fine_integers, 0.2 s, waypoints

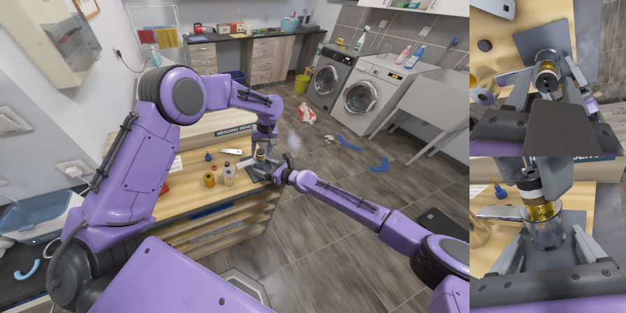R 581 117 41, 33 86 -39, 93 -35 0, 78. L 589 138 125, 0 0 -100, 39 -92 0, 54. Base. Head 26 48. Camera 116 34 610, 60 29 -74, 44 -90 0
58079,11693,4114,-18105,-12497,-11974,7800,58928,13776,12517,-30747,-6310,-1,5356,0,0,0,4520,8381

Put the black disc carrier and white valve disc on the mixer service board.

58101,11633,2442,-18354,-12740,-11694,7800,59218,13842,11995,-30759,-6319,27,5356,19,-1,0,4516,8380
